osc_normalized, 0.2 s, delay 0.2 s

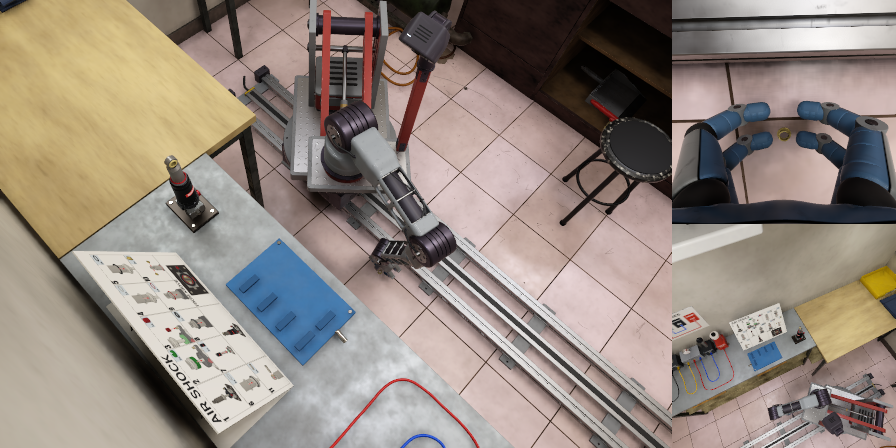R 468 195 22, -14 15 -98, 70 71 1, 26, tips 18 -21 131, 18 21 131, -18 21 130, -18 -21 131. Base. Camera 1178 -112 1907, -43 5 -90, 0 100 6

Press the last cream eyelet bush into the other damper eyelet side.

[0.010, -0.009, 0.017, 0.125, 0.126, 0.000, 0.59, 0.000, 0.000, 0.000, 0.000, 0.000, 0.000, 0.000, 0.000, 0.000, 0.000, 0.000, 0.000, 0.000, 0.000, 0.000]
